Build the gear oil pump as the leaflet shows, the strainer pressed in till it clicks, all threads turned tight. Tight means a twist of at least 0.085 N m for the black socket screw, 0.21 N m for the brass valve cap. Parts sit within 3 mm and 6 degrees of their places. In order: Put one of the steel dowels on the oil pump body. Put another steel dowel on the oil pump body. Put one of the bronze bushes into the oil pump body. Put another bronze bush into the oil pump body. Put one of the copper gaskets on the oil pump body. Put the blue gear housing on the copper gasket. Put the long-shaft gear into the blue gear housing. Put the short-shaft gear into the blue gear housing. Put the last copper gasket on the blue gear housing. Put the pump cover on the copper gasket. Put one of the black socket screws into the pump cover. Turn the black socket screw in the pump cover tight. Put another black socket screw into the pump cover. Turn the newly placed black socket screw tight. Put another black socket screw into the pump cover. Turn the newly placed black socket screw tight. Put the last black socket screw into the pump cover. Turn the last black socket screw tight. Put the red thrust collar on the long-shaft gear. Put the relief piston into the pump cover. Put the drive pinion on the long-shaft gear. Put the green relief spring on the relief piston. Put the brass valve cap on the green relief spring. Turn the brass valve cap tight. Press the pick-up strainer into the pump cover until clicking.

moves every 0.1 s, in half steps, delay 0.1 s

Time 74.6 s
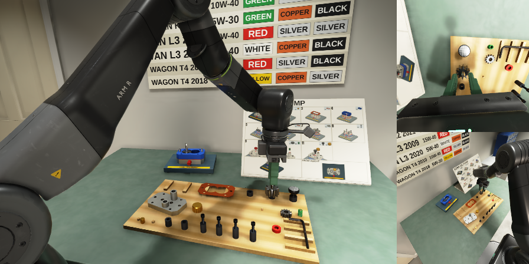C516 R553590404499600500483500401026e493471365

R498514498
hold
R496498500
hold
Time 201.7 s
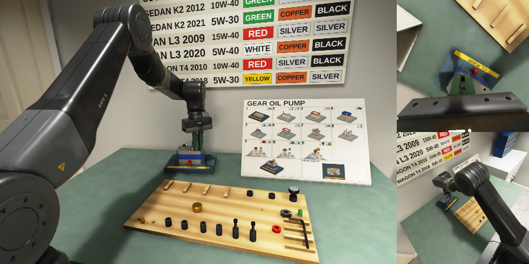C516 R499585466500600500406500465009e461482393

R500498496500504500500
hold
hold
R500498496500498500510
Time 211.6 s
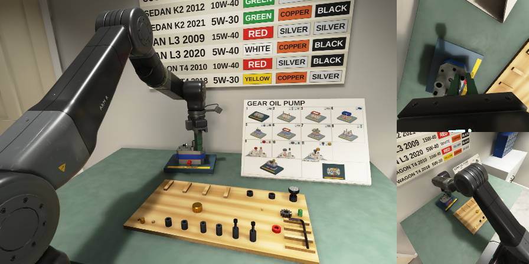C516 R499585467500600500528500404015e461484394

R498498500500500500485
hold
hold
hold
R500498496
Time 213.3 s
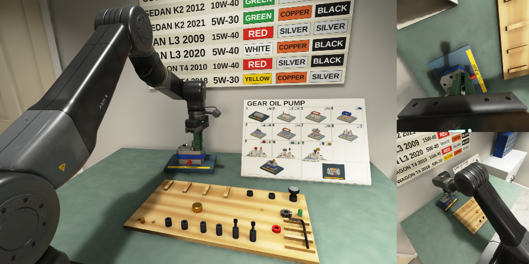C516 R499585467500600501445500416008e461483393

hold
R498498498498504500500
hold
hold
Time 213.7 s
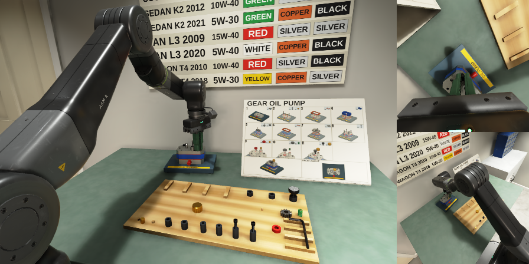C516 R499585466500600500431500428008e461483393

R498500496500542500500
R496500496500578500500
R496498498500560500500
hold
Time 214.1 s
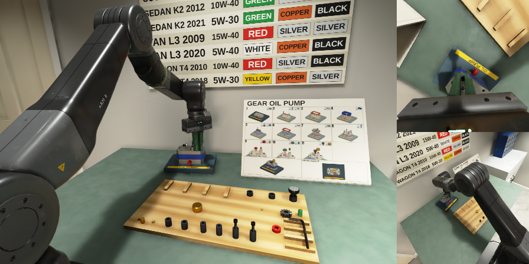C516 R499585466500600500411500455009e461482393

hold
hold
R500498498502500500510
R500498498502500500506
R500498498500500500500
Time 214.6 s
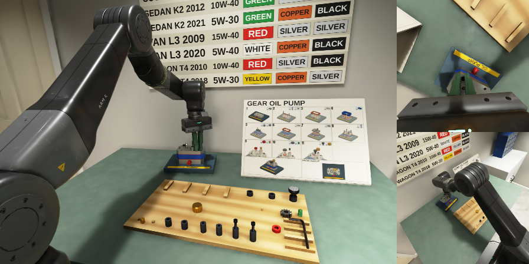C516 R499585466500600500409500459009e461482393

hold
R498500498
hold
hold
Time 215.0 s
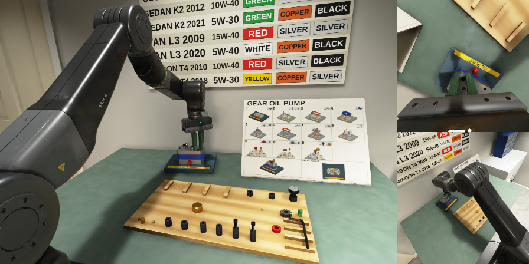C516 R499585466500600500409500459015e461482393

hold
R500476498
R500452496
R501426488500496500500
R503416476500488500500
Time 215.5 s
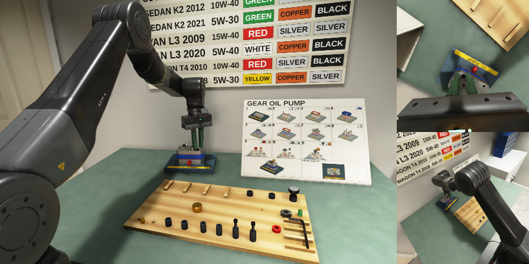C516 R499580466500600500409500459015e461480392

R510434447500474500500
R515464417500460500500
R520494402500454500500
R521514400500452500500
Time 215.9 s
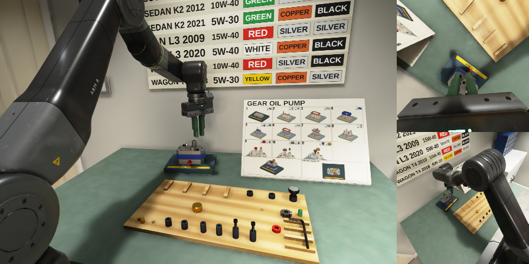C516 R501567455500600500418500442015e460468382

R519522399498450500500
R519522399498450500500
R519522399500452500500
R519522399500452500500
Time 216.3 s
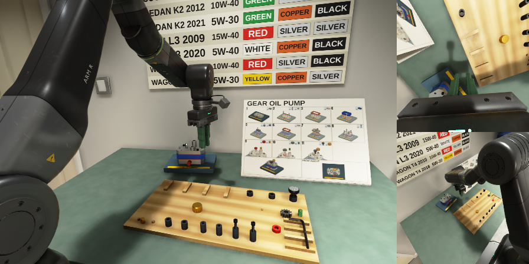C516 R505571434500600500445500417015e462460371

R521522400500450500500
R521522400498450500500
R519524399498452500500
R519522399500452500500
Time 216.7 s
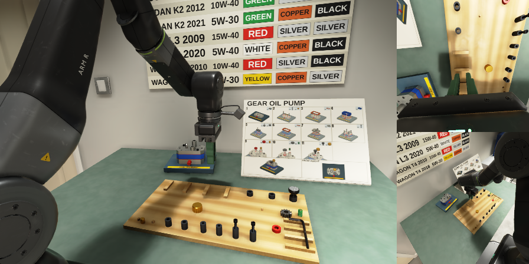C516 R510577412500600500479500402015e465454362

R519522399500450500500
R519522399500450500500
R519524399498450498500
R519522399498452498500
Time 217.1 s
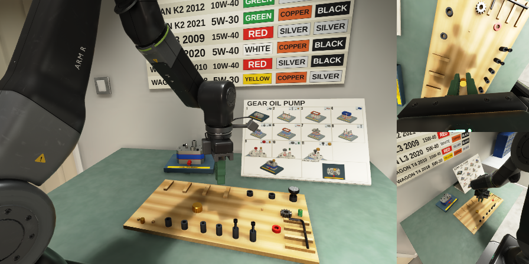C516 R514582390499600501515501401015e469451354

R516520405500454500500
R515518413500458500500
R513514435498468500500
R507510456498478500500
